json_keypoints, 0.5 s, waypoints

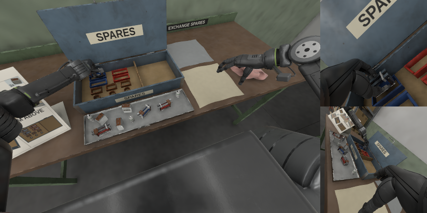R 363 -414 192, 17 13 -98, 77 60 21, 81, tips 13 -10 103, 18 89 104, 3 90 105, -11 90 102, -24 88 86. L 736 143 73, 33 -1 -94, -94 0 -33, 21, tips 12 -21 105, 19 -55 106, 6 -56 105, -9 -36 47, -18 -35 43. Base. Head -20 58. Camera 118 -25 544, 50 -18 -85, -34 -94 0
{"right": {"points": [342.7, -429.5, 309.4, 323.6, -444.0, 181.5, 401.5, -384.0, 202.6], "thumb": [12.5, -10.4, 103.3], "index": [17.7, 89.0, 104.3], "middle": [3.3, 89.6, 105.3], "ring": [-10.5, 89.9, 102.2], "little": [-23.7, 87.8, 85.8]}, "left": {"points": [696.5, 144.6, 186.4, 716.9, 143.0, 66.3, 755.8, 143.2, 80.0], "thumb": [12.5, -21.5, 104.7], "index": [19.3, -54.7, 105.7], "middle": [5.6, -55.9, 105.1], "ring": [-8.6, -35.8, 47.1], "little": [-18.3, -35.1, 43.0]}, "base": [0.0, 0.0, 0.000], "head": [-0.346, 1.013]}

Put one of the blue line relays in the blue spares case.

{"right": {"points": [342.7, -429.5, 309.2, 323.5, -444.1, 181.3, 401.4, -384.1, 202.4]}, "left": {"points": [689.6, 144.8, 185.2, 722.4, 142.9, 69.0, 746.8, 143.0, 78.9], "thumb": [14.4, -40.3, 99.1], "index": [18.5, -45.5, 102.8], "middle": [4.7, -48.6, 102.1], "ring": [-8.9, -35.3, 46.9], "little": [-18.0, -35.1, 42.9]}, "base": [0.1, -0.3, 0.000]}
